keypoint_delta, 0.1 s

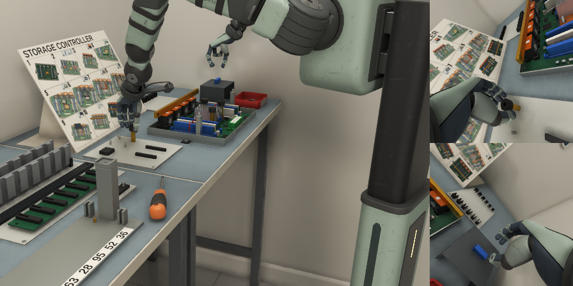R 18 347 1709, -1 100 1, -94 -1 35, 28, tips 12 19 104, 20 60 105, 5 59 105, -8 34 56. L -218 435 1263, 1 100 -1, 48 -1 -88, 30, tips 12 -18 105, 17 -60 105, 3 -60 105, -10 -61 102. Base. Camera 481, 1 36 93, 100 -2 0

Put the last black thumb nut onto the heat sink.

R500500500504500499496500502t500500500i500501500m500500500r500500500 L500500500499500504503500496t500497500i500501500m500502500r500502500 B500500500
